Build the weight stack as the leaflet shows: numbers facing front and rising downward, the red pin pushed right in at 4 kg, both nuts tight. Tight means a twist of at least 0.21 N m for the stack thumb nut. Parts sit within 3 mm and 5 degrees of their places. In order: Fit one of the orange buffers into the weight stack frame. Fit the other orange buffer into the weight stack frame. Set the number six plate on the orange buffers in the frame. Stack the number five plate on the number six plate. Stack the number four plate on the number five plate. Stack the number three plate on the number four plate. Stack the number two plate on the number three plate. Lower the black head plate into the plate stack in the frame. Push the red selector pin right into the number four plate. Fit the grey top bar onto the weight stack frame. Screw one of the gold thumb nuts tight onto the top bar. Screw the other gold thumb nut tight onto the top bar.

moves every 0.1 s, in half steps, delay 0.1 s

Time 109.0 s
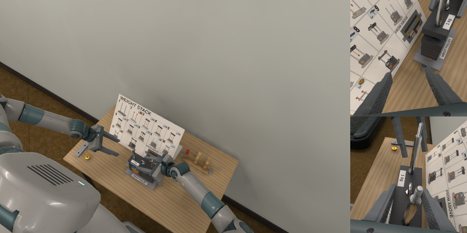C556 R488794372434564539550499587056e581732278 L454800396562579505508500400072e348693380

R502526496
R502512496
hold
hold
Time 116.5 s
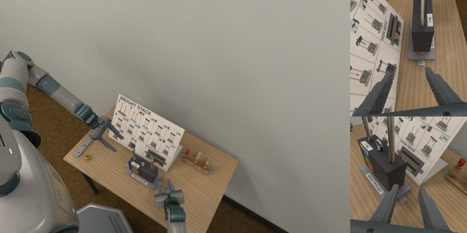C556 R522801357487564576599500517044e530742224 L455800401558579479465500406072e350699441

R592490603500538500500
R584490606500538500500
R578490610501538498500
R571490611499536497500e464532624
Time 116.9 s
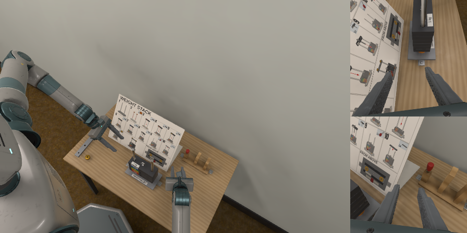C556 R539800375504564577600501494040e525750242 L455800401558579479465500406072e350699441

R558490597499532497500e470520615
R544490578499526497497
R525494545501516498500
R510496519
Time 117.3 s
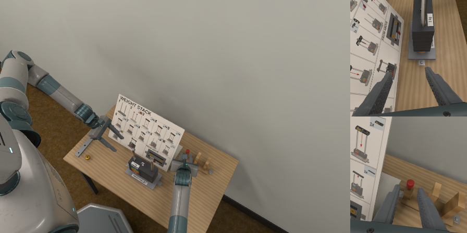C556 R549798393518564574597500476037e521753259 L455800401558579479465500406072e350699441

hold
R499496497
hold
hold
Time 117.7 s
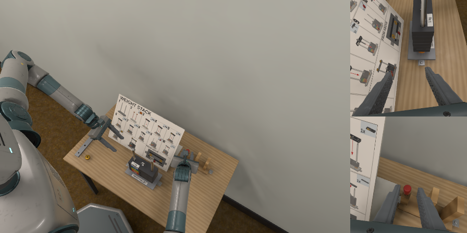C556 R549798394520564574597500474037e520753260 L455800401558579479465500406072e350699441

hold
R504520517
R507540535
R510554543
R508550538
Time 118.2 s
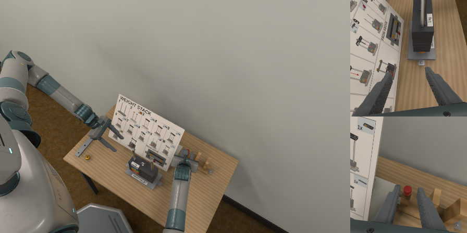C556 R550803398520564574597500474037e519753266 L455800401558579479465500406072e350699441

R504532521
R502514505
hold
R500498496498500499473
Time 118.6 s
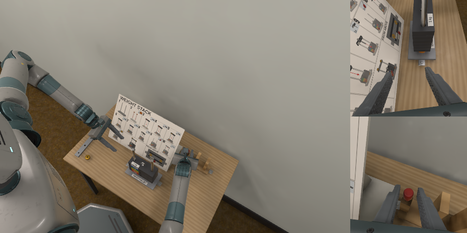C556 R551809402520564574597500474037e518753270 L455800401558579479465500406072e350699441

hold
hold
hold
hold
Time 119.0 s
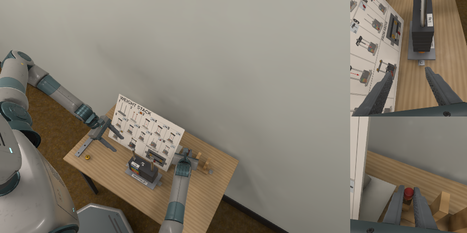C556 R551809402520565574597500474019e518752270 L455800401558579479465500406072e350699441

hold
R499470497 L472488504503506508500
R499442497 L443478511505512513497
R499420497 L417468518510522519500
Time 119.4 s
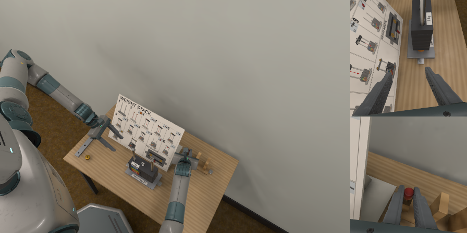C556 R551803402520565574597499474019e519752269 L449798403553582478461500408069e349695441

R499418497 L404464517511530522500
R497426490500498500500 L409464517511536520500
R496442477496492498500 L419466514510538517494
R491470449489482495500 L431468511507542514500
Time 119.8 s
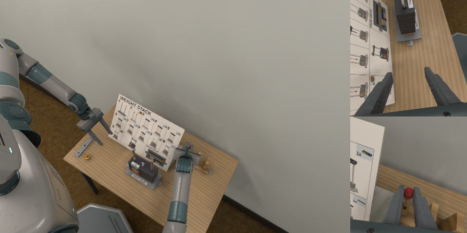C556 R551791400519565573597499476019e523750267 L434793406540588475445501417063e342682441

R487494421481474492500 L438470509508542512497
R484510401479468489500 L445474508507544509500
R481516393477464488500 L448480505506544507497
R480516390476464486500e552456426 L452488506505544504500
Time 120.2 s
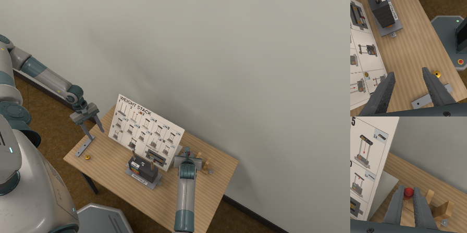C556 R548792385511573568599491494019e531744255 L424788408527592470424500435057e338676440

R482516391476464484500 L455496505505544504500
R483516389477464482500 L458504507505544504500
R483516387479464483500 L461510506505544504497
R481516388480464481500 L466518503506544502500
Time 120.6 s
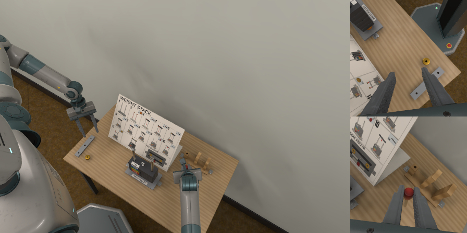C556 R545795366506581559596480518019e538737241 L416788410516593467409500458054e337675440

R479516392480464479500 L467526502504544502500
R474516399483464478500 L470534500504544502500
R471514406485464479500 L473542502502544501500
R466516415485464479500 L476548501502544501500
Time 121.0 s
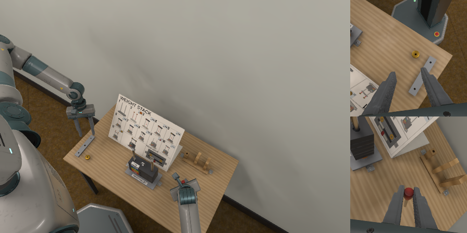C556 R541798347505586551586471541019e541731228 L411794410506594465401500485054e340679441

R463516422487464479500 L478550502502542501500
R460516429489462480500 L480544501502536501500
R455514436489462480500 L485534500502528501500
R449514445491462479500 L491518501502516501500
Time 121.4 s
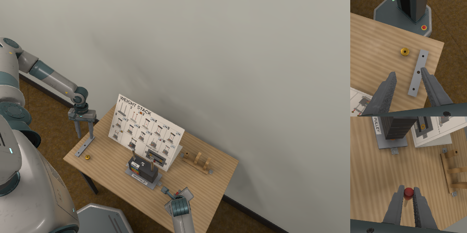C556 R533801333506589545567464564019e541728220 L407803411497594466400500509054e345684442

R444514451493462480500
R443514455493462480500e497494481 L497500497500502500500
R443514455496462479500e496496483 L499498497
R442516457496462479500
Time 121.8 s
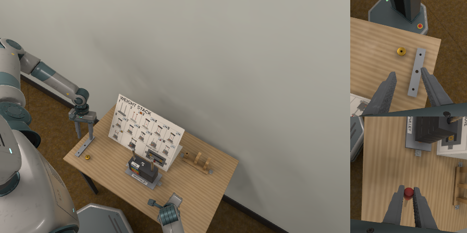C556 R524803326507590543548459578019e540727216 L407804411496594466401500511054e345685442

R442516457498460480500
R442514457499460480500
R444512458502462479500
R453510468504470484500
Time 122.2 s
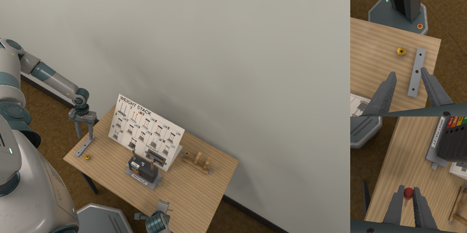C556 R514806319509589544521455587019e538728211 L407804411496594465401500511054e345685442

R462508478505478489500e473516472
R472506484504482491500e442540457
R474504485504482491500e411562444
R474504485504484491500e385572438
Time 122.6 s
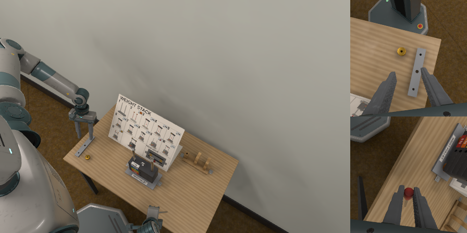C556 R507808316508588547506452588019e529734204 L407804411496594465401500511054e345685442

R474504485505484489500e370574442
R473506487505484487500e363570450
R473506491507482488500e365562460
R470506494507480488500e364556468
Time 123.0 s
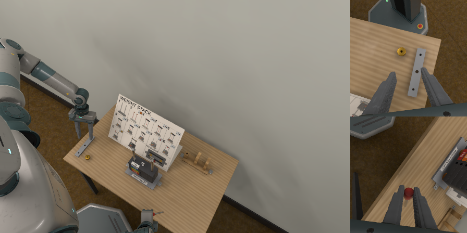C556 R503809314508586551493449586019e506746195 L407804411496594466401500511054e345685442

R462508504511476485500e354554477
R452508513515470480500e357546485
R447508528519468480500e383534495
R446506543521466480500e422524505
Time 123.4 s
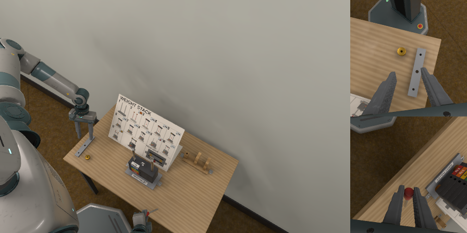C556 R495810316507580559473444579019e481755191 L407804411496594466401500511054e346685442

R447506560525466482500e451522519
R444504572526466485500e460526529
R444504579527468487500e466526536
R443502581528468490500e490522539
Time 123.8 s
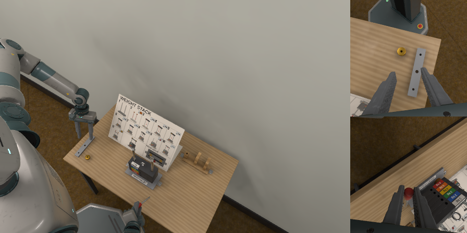C556 R485812328501570571452437562019e473759196 L407804411496594466401500511054e346685442

R441502582531468493500e525518540
R446502579529468497500e551514545
R464500572522476498500e558512549
R485498559515484500500e552510547
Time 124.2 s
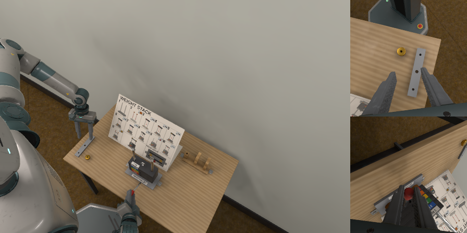C556 R475812343489557582440431540019e478762204 L407804411496594466401500511054e346685442

R495498534e535506531
R499500513e515502515
Re505500504
hold
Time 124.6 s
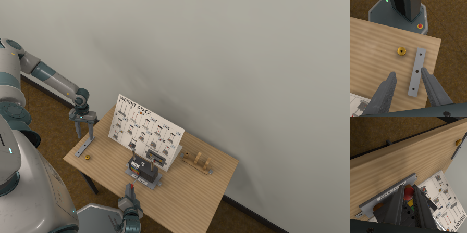C556 R475812348486554583439429536019e482763208 L407804411496594466401500511054e346685442

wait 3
R501498498
hold
R501498498
hold
hold
R506500507503496499500
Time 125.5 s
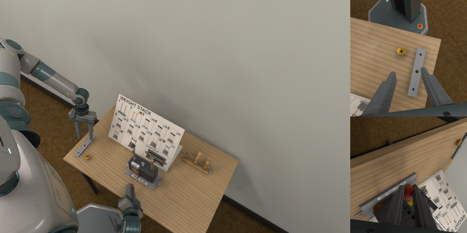C556 R475812348486554583439429536019e482763208 L407804411496594466401500511054e346685442

R511500515
R513498521503496499500
R510498519
R506498511
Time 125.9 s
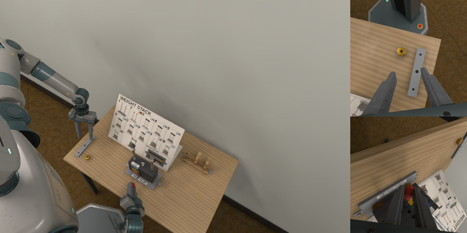C556 R477813351485553583438429534019e487763211 L407804411496594466401500511054e346685442

hold
hold
hold
R512498518
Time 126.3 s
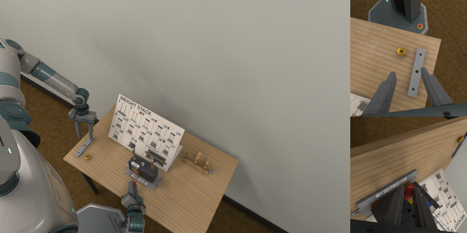C556 R477813352484553583438429534019e487763212 L407804411496594466401500511054e346685442

R523498538
R529498551
R527498546
R522498537
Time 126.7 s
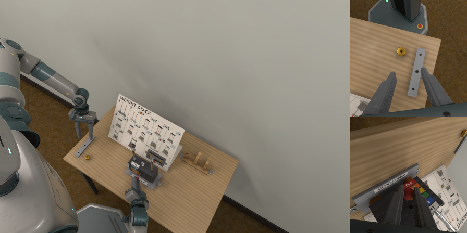C556 R482813360484553583438429534019e491765220 L407804411496594465401500511054e346685442

R517498527
R511498515
hold
hold
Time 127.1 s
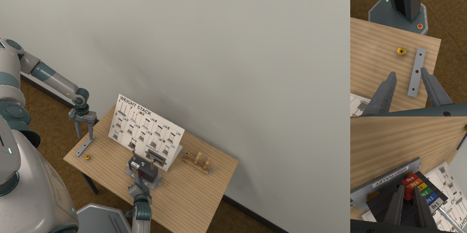C556 R484813363484554583438429534019e493765223 L407804411496594466401500511054e345685442

hold
R503496503501500498518 L496508498500508500500
R501496498 L492518499500516500500
R489496480 L487532499502526501500e523518507
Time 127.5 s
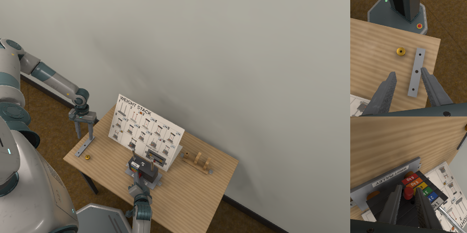C556 R484812364484554583438430534037e493765224 L406805411495594466401500515054e346686443

R478490454 L483538499502532501500e529522508
R479476424e480484427 L483540499502534501500
R492458408502500501500e493470411 L482540501500534500500
R504446400 L486534498500528500500
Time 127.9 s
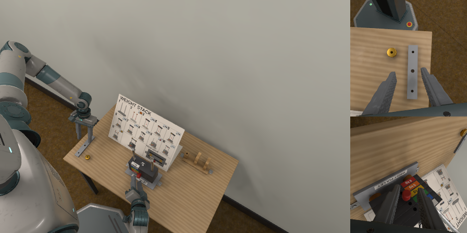C556 R481809353484554583438430534037e490762212 L403813411488594468406500535054e351690444

R513440404 L488526502500522500500
R514448419 L494514500502514501500
R511458437
R504476463
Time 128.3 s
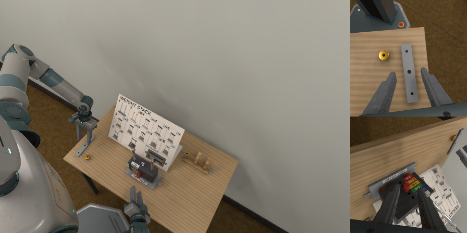C556 R484799338484553583438429534037e493754197 L402816412484594469411500545054e354693444

hold
R500496496
hold
hold
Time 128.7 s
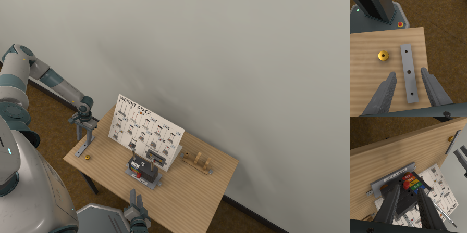C556 R484798336484553583438429533037e494753195 L402817412484594470411499545054e354693444

L497522492501500498500
L493544486
L490556481499500497500
L493550484
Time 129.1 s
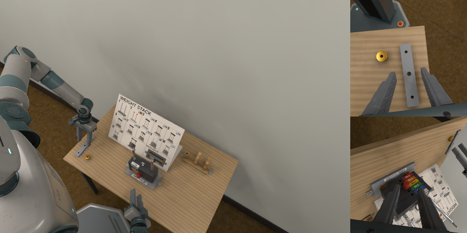C556 R484798336484553583438429533037e494753195 L401823410485594469411500545054e355697443

L496532490
hold
L499502497
L501498498502500501463
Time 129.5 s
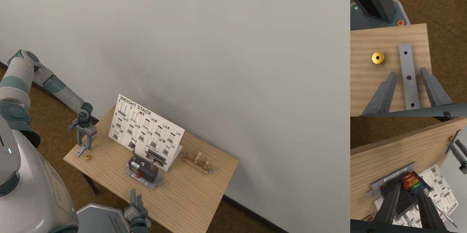C556 R484798336484553583438429533037e494753195 L400827409486594469411501545054e356699443

hold
hold
hold
hold
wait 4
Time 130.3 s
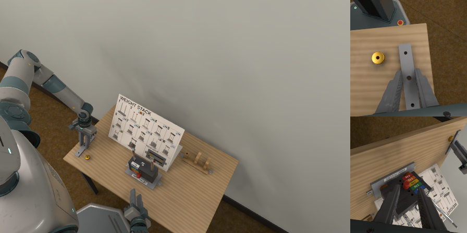C556 R484798336484553583438429533037e494753195 L400827409485594470411500545028e357699443

L501498498
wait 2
L504470495
L511442489501494498500
L533428468503482499500
L558432444504470500500
L579442424504462500500
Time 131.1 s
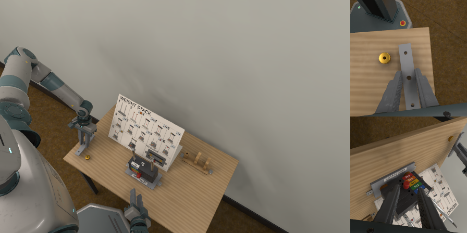C556 R484798336484553583438429533037e494753195 L404818406488595470408500539028e354695443

L589446420505456498500
L592450419503454499500e539524505
L596450418501454498500e548530504
L597448421500454500500e557536504
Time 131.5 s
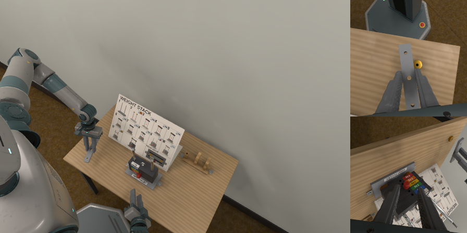C556 R484798336484553583438429533037e494753195 L422808390497596471400500509028e360700444

L599448422498454499500e561542499
L601446422496454498500e566544497
L603444423496456498500e572544497
L603442428494456500500
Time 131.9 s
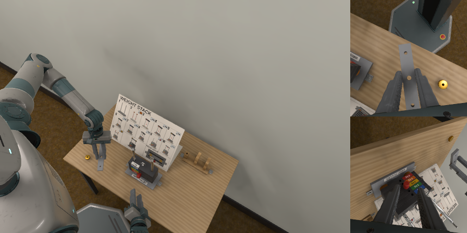C556 R484798336484553583438429533037e494753195 L438800378505595470401500484028e372707444

L606440431493456497500
L604438437493456497500
L603434445493456497500
L598428456494454498500
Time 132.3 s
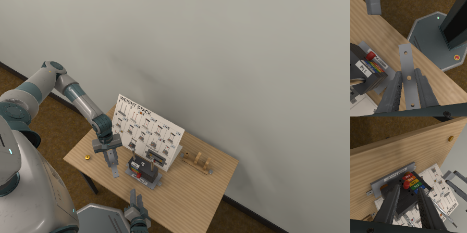C556 R484798336484553583438429533037e494753195 L457790366514594469409500458028e387715442

L593424467497454497500
L588418480499454497500e584508491
L582414490501454498500e585496494
L576410505502454501500
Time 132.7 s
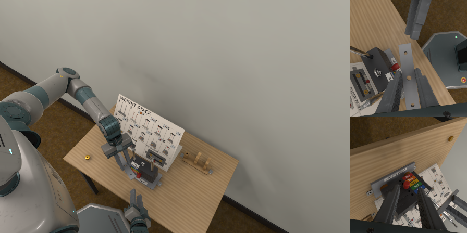C556 R484798336484553583438429533037e494753195 L475776361524593473425500434028e402718440

L568410513502456501500
L555418518502462501500
L542432519502470501500
L523458512502482501500
